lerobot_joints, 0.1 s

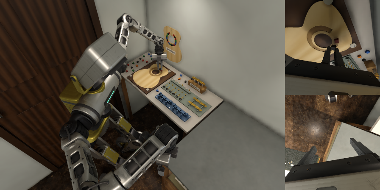R joints 106 45 -90 103 -76 99 -121, 428 -183 221, 0 0 -100, 0 100 0, 110. L joints 23 118 -71 95 -37 52 56, 214 559 45, 11 -28 -95, 98 18 6, 13. Torso joints 355. Base. Camera 476 -446 950, -26 60 -76, 95 31 -8
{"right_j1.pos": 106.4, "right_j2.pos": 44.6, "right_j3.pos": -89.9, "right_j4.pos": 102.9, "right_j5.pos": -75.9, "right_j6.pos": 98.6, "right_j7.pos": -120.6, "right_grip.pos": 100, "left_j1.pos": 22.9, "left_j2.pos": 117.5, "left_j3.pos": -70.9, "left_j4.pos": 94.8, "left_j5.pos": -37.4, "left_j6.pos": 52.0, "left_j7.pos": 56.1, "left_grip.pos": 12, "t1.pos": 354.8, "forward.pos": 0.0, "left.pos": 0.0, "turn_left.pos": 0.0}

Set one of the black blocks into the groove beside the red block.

{"right_j1.pos": 106.4, "right_j2.pos": 44.7, "right_j3.pos": -89.9, "right_j4.pos": 102.9, "right_j5.pos": -75.9, "right_j6.pos": 98.6, "right_j7.pos": -120.6, "right_grip.pos": 100, "left_j1.pos": 22.4, "left_j2.pos": 115.3, "left_j3.pos": -69.9, "left_j4.pos": 93.0, "left_j5.pos": -36.8, "left_j6.pos": 51.3, "left_j7.pos": 58.2, "left_grip.pos": 0, "t1.pos": 354.7, "forward.pos": -0.1, "left.pos": 0.0, "turn_left.pos": 0.0}
